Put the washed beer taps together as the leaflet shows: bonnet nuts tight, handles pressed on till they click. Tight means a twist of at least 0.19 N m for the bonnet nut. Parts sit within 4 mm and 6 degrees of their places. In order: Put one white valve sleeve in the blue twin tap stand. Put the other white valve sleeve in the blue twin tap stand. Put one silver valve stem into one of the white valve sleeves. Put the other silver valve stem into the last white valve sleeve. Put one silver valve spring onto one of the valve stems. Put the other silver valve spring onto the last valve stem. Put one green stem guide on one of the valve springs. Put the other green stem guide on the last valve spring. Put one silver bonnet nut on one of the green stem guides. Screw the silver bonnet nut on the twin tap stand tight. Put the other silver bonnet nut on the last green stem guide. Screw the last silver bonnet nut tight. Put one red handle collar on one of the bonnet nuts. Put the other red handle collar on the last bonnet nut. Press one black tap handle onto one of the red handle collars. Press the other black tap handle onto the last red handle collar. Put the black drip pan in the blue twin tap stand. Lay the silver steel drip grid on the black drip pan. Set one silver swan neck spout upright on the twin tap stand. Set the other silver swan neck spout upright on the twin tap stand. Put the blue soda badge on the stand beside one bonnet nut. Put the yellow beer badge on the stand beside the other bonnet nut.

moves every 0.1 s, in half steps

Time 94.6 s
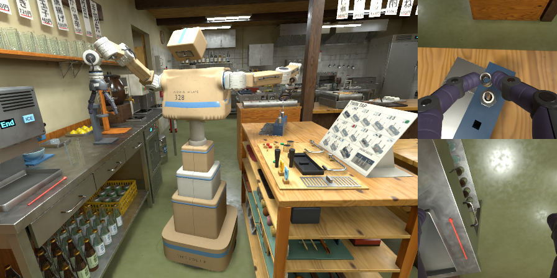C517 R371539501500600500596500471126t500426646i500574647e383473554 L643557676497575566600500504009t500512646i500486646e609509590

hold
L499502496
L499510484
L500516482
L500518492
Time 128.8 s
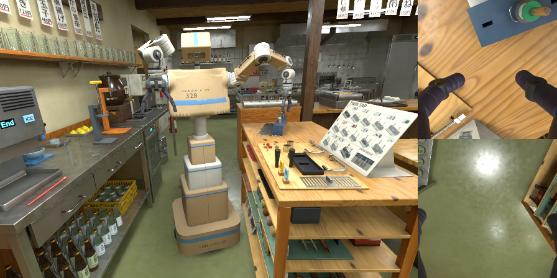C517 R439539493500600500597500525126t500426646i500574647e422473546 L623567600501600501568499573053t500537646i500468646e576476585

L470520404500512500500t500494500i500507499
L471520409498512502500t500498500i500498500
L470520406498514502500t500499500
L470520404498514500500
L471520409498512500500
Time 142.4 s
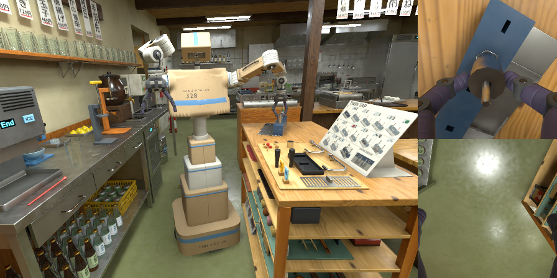C517 R439539493500600500597500525126t500426646i500574647e422473546 L621577625500600499400500497030t500523645i500476646e589485588

L498498502500540500500
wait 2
Lt500478491i500533485
Lt500492498i500512497
Lt500501500i500499500
Lt500503500i500497500
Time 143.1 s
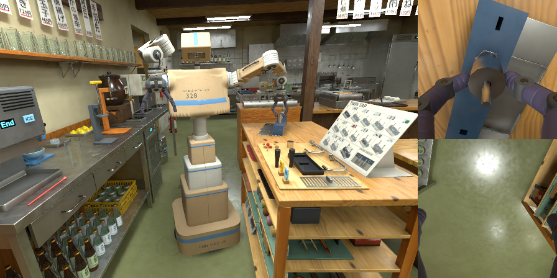C517 R439539493500600500597500525126t500426646i500574647e422473546 L621577625500600499400500507034t500525646i500474646e589486588

Lt500505500i500496500
Lt500508500i500493500
L498498502
Lt500503500i500496500
L498496502500496500500
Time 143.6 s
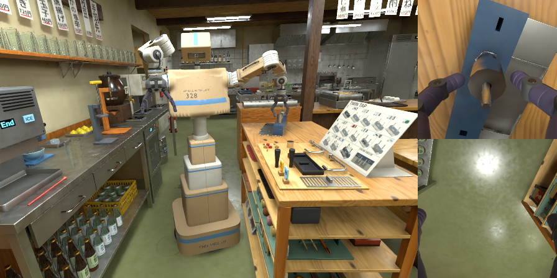C517 R439539493500600500597500525126t500426646i500574647e422473546 L621577624500600499400500507049t500533646i500468646e589486588

L498496502500474500500
L498496502500446500500
L497498504500420500500e496490501
L497498504500404498500
L496496501500396498500
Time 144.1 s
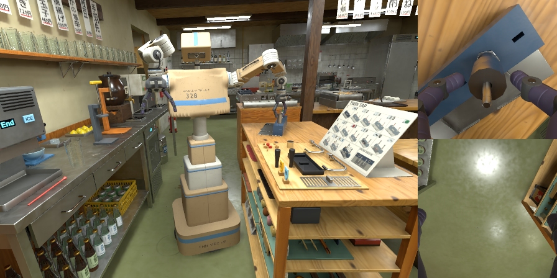C517 R439539493500600500597500525126t500426646i500574647e422473546 L621577625501600500418500443049t500533646i500468646e589484589

L496496501500394500500
L498496502500396500500
L498496502500394500500e495486503
L498496502500394498500
L498498502500396498500
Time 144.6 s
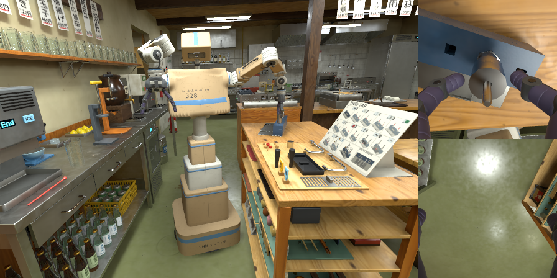C517 R439539493500600500597500525126t500426646i500574647e422473546 L621577625501600500503500400049t500533646i500468646e588481590

L498498500498394500500
L498496500498392500500
L498496502500392500500
L498496502500394500500e495488505
L498496502500396498500
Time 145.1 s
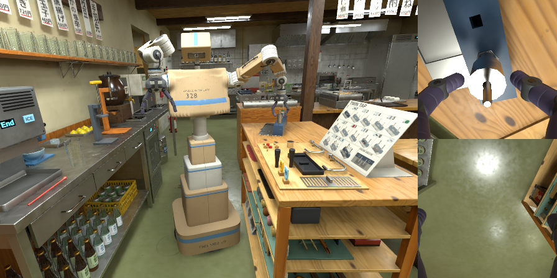C517 R439539493500600500597500525126t500426646i500574647e422473546 L621577624500600500586500450049t500533646i500468646e588479591

L498496502500394498500
L500496502500394500500
L500498502500392500500e500488508
L498498502500394500500
L498496502500396500500
